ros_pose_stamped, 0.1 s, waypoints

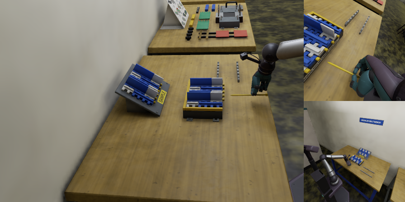R 466 60 41, 22 28 -94, -1 -96 -29, 0, tips 17 36 106, 19 53 107, 7 44 67, -10 41 60, -21 40 55. Base. Camera 595 1514 766, 20 -87 -45, -98 -18 -8
pose: {position: {x: 0.4658, y: 0.0598, z: 0.0411}, orientation: {x: -0.983, y: 0.020, z: -0.109, w: 0.143}}
gripper: {position: 0.0000}
thumb: {thumb_x: 0.0173, thumb_y: 0.0364, thumb_z: 0.1055}
index: {index_x: 0.0190, index_y: 0.0527, index_z: 0.1073}
middle: {middle_x: 0.0067, middle_y: 0.0440, middle_z: 0.0671}
ring: {ring_x: -0.0099, ring_y: 0.0414, ring_z: 0.0598}
little: {little_x: -0.0215, little_y: 0.0403, little_z: 0.0545}
base: {forward: 0.0000, left: 0.0000, turn_left: 0.000}

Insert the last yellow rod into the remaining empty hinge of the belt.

pose: {position: {x: 0.4661, y: 0.1231, z: 0.0415}, orientation: {x: -0.980, y: 0.022, z: -0.109, w: 0.166}}
thumb: {thumb_x: 0.0173, thumb_y: 0.0374, thumb_z: 0.1046}
index: {index_x: 0.0192, index_y: 0.0512, index_z: 0.1062}
middle: {middle_x: 0.0067, middle_y: 0.0440, middle_z: 0.0669}
ring: {ring_x: -0.0100, ring_y: 0.0410, ring_z: 0.0596}
little: {little_x: -0.0211, little_y: 0.0403, little_z: 0.0545}
base: {forward: 0.0001, left: 0.0003, turn_left: 0.000}
